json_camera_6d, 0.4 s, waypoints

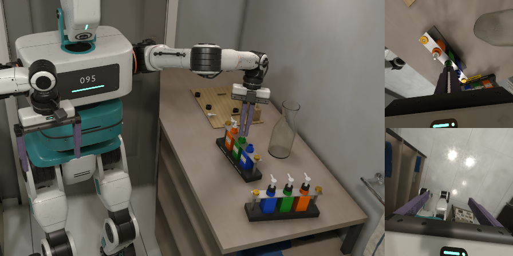R -378 84 1242, -10 81 58, -87 22 -45, 128. L 183 15 1641, -13 94 31, 99 14 -2, 7. Base. Camera 1088, 10 -81 -58
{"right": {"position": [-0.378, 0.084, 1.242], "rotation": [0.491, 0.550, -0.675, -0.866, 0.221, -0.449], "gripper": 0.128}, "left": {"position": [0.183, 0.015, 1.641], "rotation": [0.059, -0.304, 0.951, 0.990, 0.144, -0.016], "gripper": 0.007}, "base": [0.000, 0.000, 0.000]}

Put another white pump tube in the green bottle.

{"right": {"position": [-0.379, 0.083, 1.241], "rotation": [0.491, 0.551, -0.675, -0.866, 0.220, -0.450], "gripper": 0.128}, "left": {"position": [0.183, 0.016, 1.642], "rotation": [0.060, -0.298, 0.953, 0.990, 0.141, -0.018], "gripper": 0.022}, "base": [0.000, 0.000, -0.001]}
